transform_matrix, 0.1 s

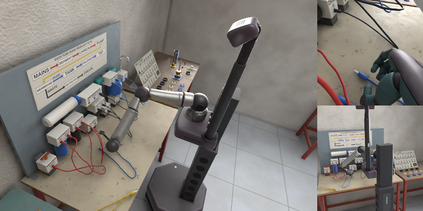R 534 253 50, 50 -9 -86, -17 -99 0, 16, tips 17 25 106, 17 68 108, 6 44 75, -10 40 66, -21 39 59. Base. Camera 44 1063 1161, 19 -76 -62, -93 -35 14
matrix: 0.851 -0.171 0.496 0.534 -0.148 -0.985 -0.086 0.253 0.503 -0.001 -0.864 0.050; gripper: 0.016; thumb: 0.017 0.025 0.106; index: 0.017 0.068 0.108; middle: 0.006 0.044 0.075; ring: -0.010 0.040 0.066; little: -0.021 0.039 0.059
base: 0.000 0.000 0.000

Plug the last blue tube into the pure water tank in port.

matrix: 0.850 -0.206 0.485 0.540 -0.182 -0.979 -0.096 0.245 0.494 -0.007 -0.869 0.041
